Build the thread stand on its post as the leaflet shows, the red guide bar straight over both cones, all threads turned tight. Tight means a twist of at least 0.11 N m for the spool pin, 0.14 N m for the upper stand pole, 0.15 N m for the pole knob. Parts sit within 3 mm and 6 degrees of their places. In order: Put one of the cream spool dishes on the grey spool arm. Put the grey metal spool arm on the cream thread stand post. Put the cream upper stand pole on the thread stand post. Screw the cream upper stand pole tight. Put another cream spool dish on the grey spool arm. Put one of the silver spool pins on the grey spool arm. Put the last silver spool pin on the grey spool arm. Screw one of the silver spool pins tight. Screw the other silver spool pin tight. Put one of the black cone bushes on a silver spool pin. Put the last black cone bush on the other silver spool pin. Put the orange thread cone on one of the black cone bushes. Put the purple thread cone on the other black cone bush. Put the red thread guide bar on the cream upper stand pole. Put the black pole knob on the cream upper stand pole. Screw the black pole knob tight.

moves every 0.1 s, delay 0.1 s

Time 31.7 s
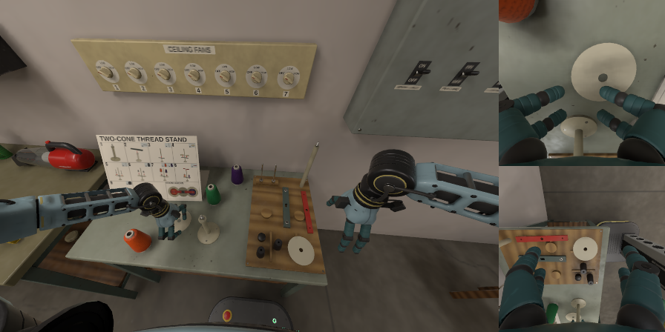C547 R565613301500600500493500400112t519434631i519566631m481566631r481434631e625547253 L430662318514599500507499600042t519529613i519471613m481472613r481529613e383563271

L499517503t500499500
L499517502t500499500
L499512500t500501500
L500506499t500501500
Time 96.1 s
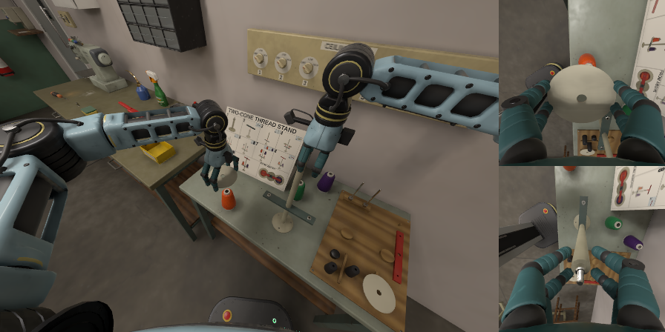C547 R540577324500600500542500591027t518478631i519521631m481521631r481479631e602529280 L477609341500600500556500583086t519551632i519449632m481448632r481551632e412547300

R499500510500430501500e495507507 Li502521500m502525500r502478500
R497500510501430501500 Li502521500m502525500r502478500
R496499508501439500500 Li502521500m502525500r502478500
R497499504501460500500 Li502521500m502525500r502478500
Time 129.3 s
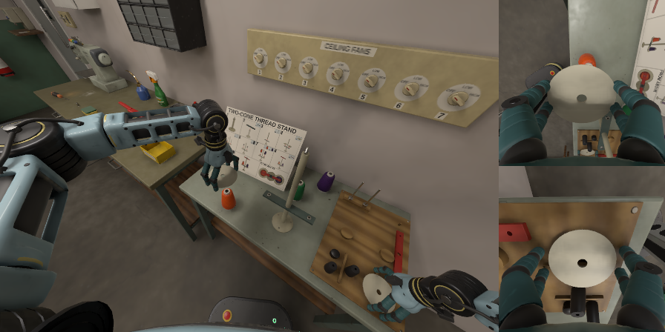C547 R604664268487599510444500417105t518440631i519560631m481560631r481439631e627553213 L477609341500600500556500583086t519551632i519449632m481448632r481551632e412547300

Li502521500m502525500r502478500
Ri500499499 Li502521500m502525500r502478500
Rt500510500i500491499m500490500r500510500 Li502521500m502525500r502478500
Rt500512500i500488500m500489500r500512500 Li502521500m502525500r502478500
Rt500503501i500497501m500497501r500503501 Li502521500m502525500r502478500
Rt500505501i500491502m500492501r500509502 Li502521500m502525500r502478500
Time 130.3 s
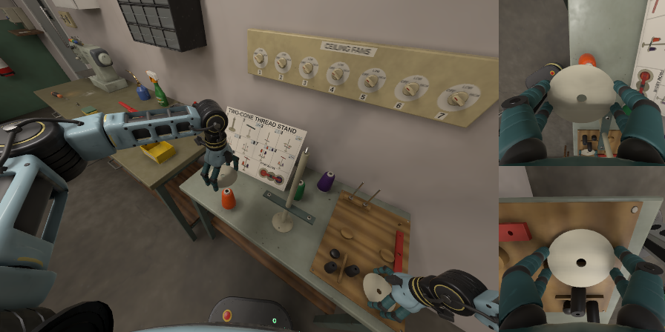C547 R604663268487599509443500418090t518447631i519553631m481551631r481444631e627553213 L477609341500600500556500583086t519551632i519449632m481448632r481551632e412547300

R495467502i500492501 Li502521500m502525500r502478500
R489452507499500499500r500510501 Li502521500m502525500r502478500
R484444512498500498500e492496480 Li502521500m502525500r502478500
R481441517498500498500 Li502521500m502525500r502478500
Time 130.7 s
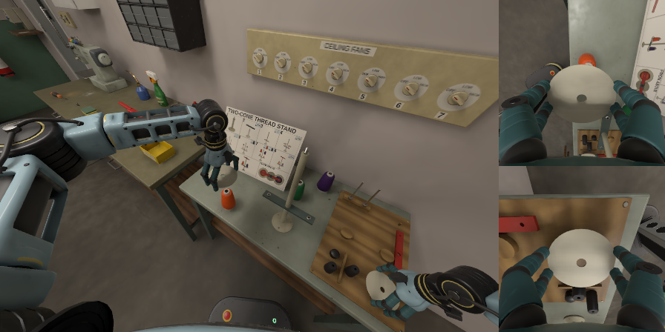C547 R602655269487599509443500418089t519447631i519552632m481551632r481447631e624550208 L477608341500600500556500583086t519551632i519449632m481448632r481551632e412547300

R479442519498500498500 Li502521500m502525500r502478500
R475447521498499498500 Li502521500m502525500r502478500
R472455524498499497500 Li502521500m502525500r502478500
R467465529498500497500 Li502521500m502525500r502478500
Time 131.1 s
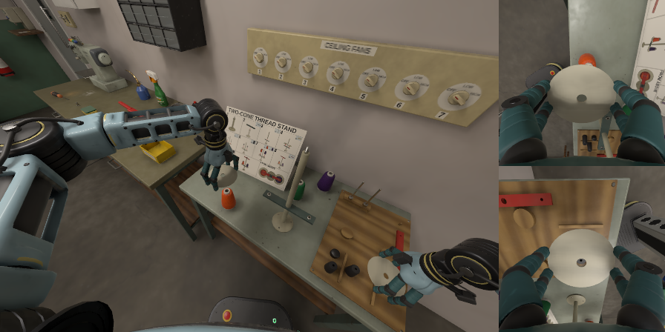C547 R596635275490599507443500418089t519447631i519552632m481552632r481447631e623549204 L477608341500600500556500583086t519551632i519449632m481448632r481551632e412547300

R462475534498500498500 Li502521500m502525500r502478500
R457485539498500498500 Li502521500m502525500r502478500
R453492542498500498500 Li502521500m502525500r502478500
R451497543498500497500e499509588 Li502521500m502525500r502478500
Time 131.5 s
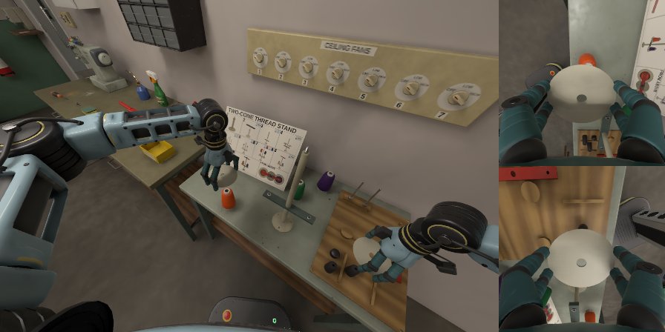C547 R584625286493600504443500418089t519447631i519552632m481552632r481447631e628552221 L477608341500600500556500583086t519551632i519449632m481448632r481551632e412547300

R450498544e490507585 Li502521500m502525500r502478500
R450499544499500498500e481503583 Li502521500m502525500r502478500
R450499543499499498500 Li502521500m502525500r501478500
R452500542499499498500 Li501521500m502525500r501478500
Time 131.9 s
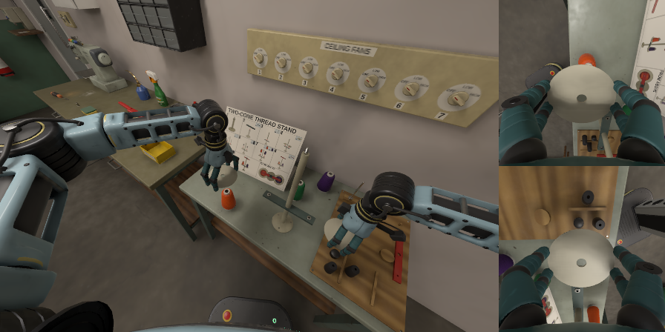C547 R568625300497600501443499418089t519447631i519552632m481552632r481447631e626555250 L477609341500600500556500583086t519551632i519449632m481448632r481551632e412547300

R458504537499500498500 Li501521500m502525500r501478500
R470513525 Li501521500m501525500r501478500
R483518514 Li501521500m501525500r501478500
R494514505 Li501521500m501525500r501478500
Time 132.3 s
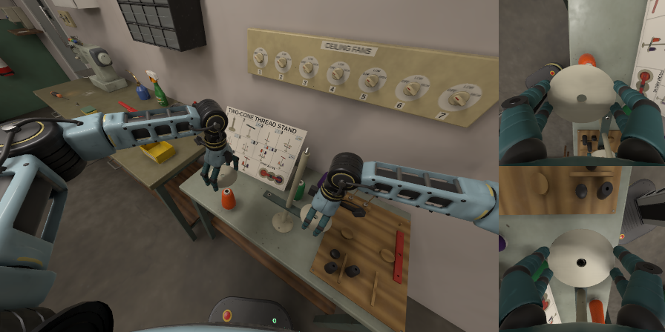C547 R553627313499600499443499418089t519447631i519552632m481552632r481447631e615557271 L477608341500600500556500583086t519551632i519449632m481448632r481551632e412547300

Li501521500m501525500r501478500
Li501521500m501525500r501478500
R500500499501500500500 Li501521500m501525500r501478500
Li501521500m501525500r501478500
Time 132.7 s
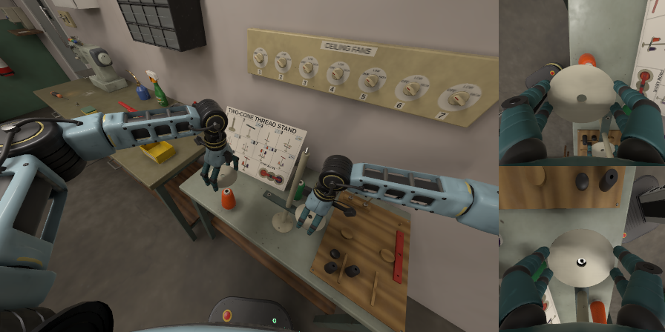C547 R551630315499600499443499418089t519447631i519552632m481552632r481447631e613558273 L477608341500600500556500583086t519551632i519449632m481448632r481551632e412547300

Li501521500m501525500r501479500
Li501521500m501525500r501479500
Li501521500m501525500r501478500
Li501521500m501525500r501478500
R501499498 Li501521500m501525500r501478500
Li501521500m501525500r501478500
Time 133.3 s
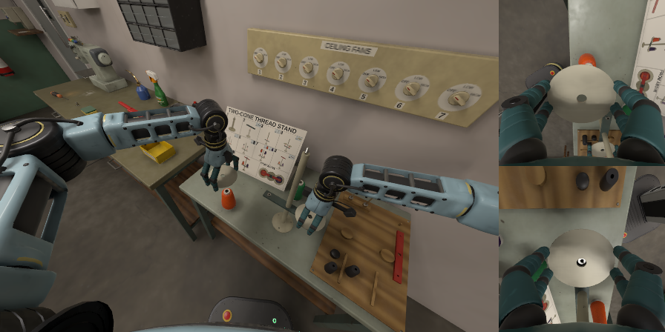C547 R551630315499600500443499418089t519447631i519552632m481552632r481447631e614559273 L477608341500600500556500583086t519551632i519449632m481448632r481551632e412547300

Li501521500m501525500r501478500
Li501521500m501525500r501478500
Li501521500m501525500r501478500
Li501521500m501525500r501478500
R499500499 Li501521500m501525500r501478500
R498501500 Li501521500m501525500r501478500
R497503500 Li501521500m501525500r501478500
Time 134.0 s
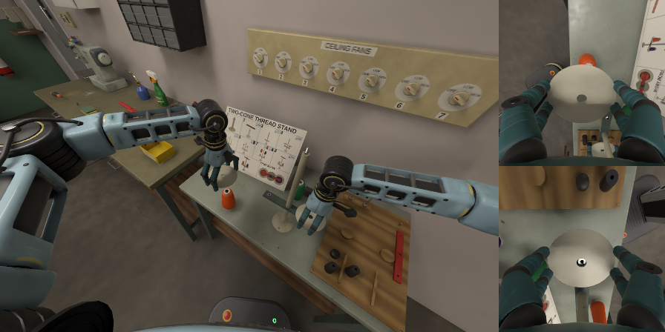C547 R552630315499600500443499418089t519447631i519552632m481552632r481447631e614558272 L477608341500600500556500583086t519551632i519449632m481448632r481551632e412547300

R498504500 Li501521500m501525500r501478500
R499505499 Li501521500m501525500r501478500
Li501521500m501525500r501478500
Li501521500m501525500r501478500
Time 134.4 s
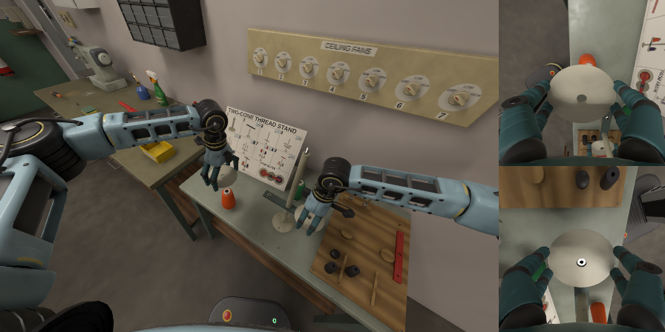C547 R551632315499600500443499418089t519447631i519552632m481552632r481447631e613559273 L477608341500600500556500583086t519551632i519449632m481448632r481551632e412547300

Li501521500m501525500r501478500
Li501521500m501525500r501478500
Li501521500m501525500r501478500
Li501521500m501525500r501478500
R499501499t500504501i500495501m500494501r500506501 Li501521500m501525500r501478500
Rt500501500i500499500m500499500r500501500 Li501521500m501525500r501478500
Rt500498500i500502500m500502500r500498500 Li501521500m501525500r501478500
R500500499t500496500i500504500m500504500r500496500 Li501521500m501525500r501478500
R500499499t500495500i500506500m500506500r500495500 Li501521500m501525500r501478500
R500498499t500495500m500506500r500495500 Li501521500m501525500r501478500
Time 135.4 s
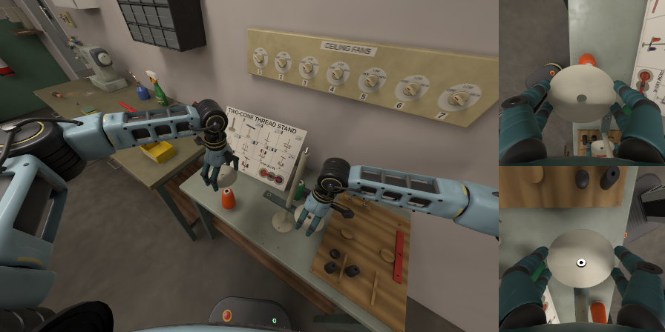C547 R551632315499600500443499418093t519445631i519554632m481553631r481445631e613559273 L477608341500600500556500583086t519551632i519449632m481448632r481551632e412547300

R500494499t500497500r500497500 Li501521500m501525500r501478500
R501485498r500499500 Li501521500m501525500r501478500
R507475496i500501500 Li501521500m501525500r501478500
R522470491 Li501521500m501525500r501478500
